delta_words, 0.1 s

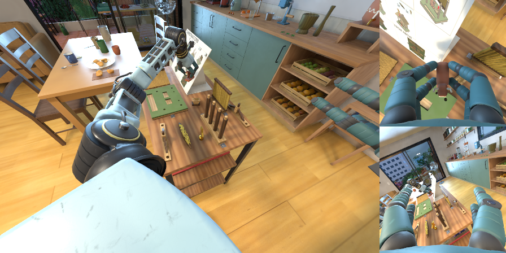R 291 154 177, -9 7 99, 92 38 5, 112, tips 19 -66 131, 19 66 131, -19 66 131, -19 -66 131. L 2 366 702, 27 88 40, 83 0 -56, 19, tips 19 17 130, 19 -17 130, -19 -17 130, -19 17 130. Base. Head 49 50. Camera 540, 0 77 64, 100 0 0

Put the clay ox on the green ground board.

R right 0 tipaway 0 L left 30 down 17 ccw 11 close 15t500490497i500517493m500517493r500483493 B500500500
